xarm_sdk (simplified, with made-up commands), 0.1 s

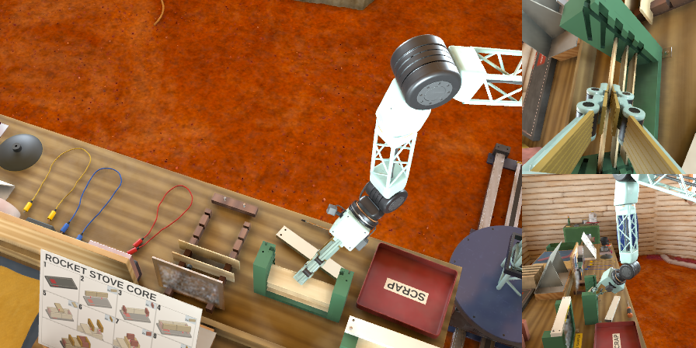R 707 550 123, 45 63 -63, 0 -71 -71, 4. Base. Camera 539 1312 1822, 20 -51 -84, -93 -36 0
arm.set_servo_cartesian([706.7, 549.7, 122.9, -131.6, -18.4, -19.5])
arm.set_gripper_position(18)
base.move(0.0, 0.0, 0.0)

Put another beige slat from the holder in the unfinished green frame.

arm.set_gripper_position(91)
base.move(0.2, 0.1, 0.0)
